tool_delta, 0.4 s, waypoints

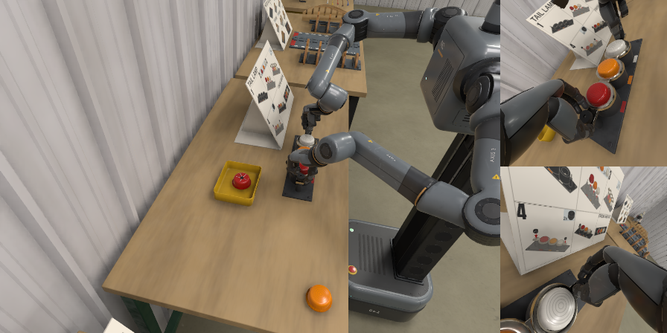R 247 691 978, -1 100 0, -21 0 98, 14, tips 22 32 122, 25 61 123, 6 64 124, -14 42 57. L 188 693 715, -1 100 0, 61 0 -80, 32, tips 17 -23 123, 26 -71 125, 6 -71 124, -13 -40 66. Base. Camera 767, 2 68 74, 100 -3 0

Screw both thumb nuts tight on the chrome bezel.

R499500500500500501486t502527489i499489496m500485493r500499501 L502499499500500416491t500494500i499507500m500507500r500500499 B500500500
